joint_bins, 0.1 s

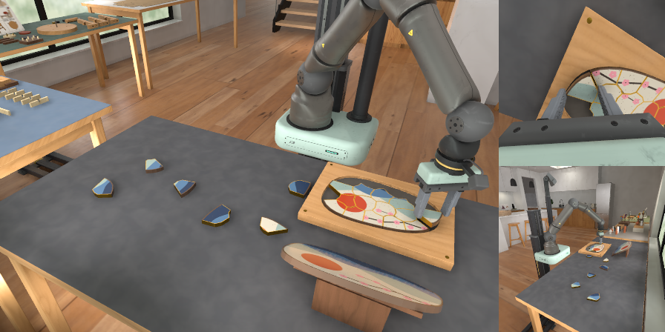R joints -46 35 3 95 -2 50 17, 405 411 831, 0 0 -100, 54 -84 0, 54. Torso joints 412. Base. Camera 1115 303 1339, -74 -37 -56, -46 89 1

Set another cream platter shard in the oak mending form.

128 129 128 129 128 127 128 104 128 128 128 128
